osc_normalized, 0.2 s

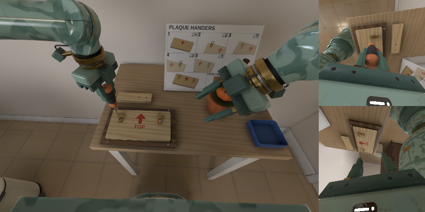R 347 -114 235, 5 59 -80, -93 -27 -25, 56. L 421 172 195, 1 0 -100, 93 -37 1, 29. Base. Head 1 54. Camera 140 1 515, 59 1 -80, 2 -100 0

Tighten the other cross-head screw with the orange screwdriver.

[0.000, 0.000, 0.000, 0.000, 0.000, 0.000, -0.02, 0.011, -0.009, 0.000, 0.002, 0.000, 0.678, 1.00, 0.000, 0.000, 0.000, 0.000, 0.000]
